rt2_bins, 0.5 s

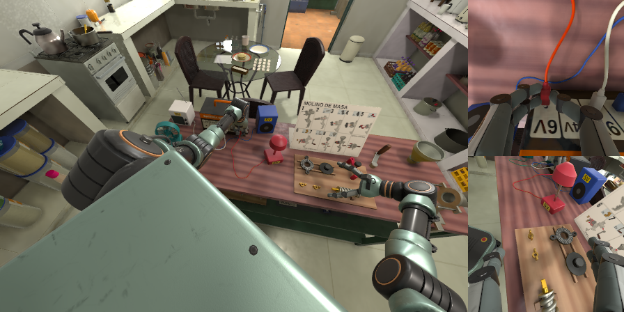R 626 -79 146, 0 77 -64, 92 25 30, 126, tips 0 -75 146, 12 74 147, -12 74 147. L 594 457 68, 18 11 -98, -52 85 0, 9, tips 0 12 145, 12 -14 146, -12 -13 147. Base. Camera 107 49 772, 40 38 -83, 68 -73 0

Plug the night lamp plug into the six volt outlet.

0 128 128 128 128 128 128 0 128 128 128 128 128 128 128 128 128 135 132 128 128 128 128 255 128 128 128 128 128 128 128 128 128 128 128 128
